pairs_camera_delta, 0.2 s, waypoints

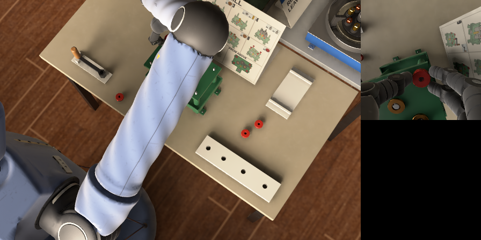R -42 -298 1679, 4 28 96, 85 -52 11, 27, tips 0 -26 177, 15 23 178, -15 24 177. Base. Camera 2509, -5 -27 -96

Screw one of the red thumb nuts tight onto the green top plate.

position x=+0 y=+0 z=+0 rotation rx=+0.5 ry=+2.7 rz=+9.6 grip=-1 thumb thumb_x=+0 thumb_y=-3 thumb_z=+0 index index_x=+0 index_y=-4 index_z=+0 middle middle_x=+0 middle_y=-3 middle_z=+0 | base forward=+0 left=+0 turn_left=+0.0
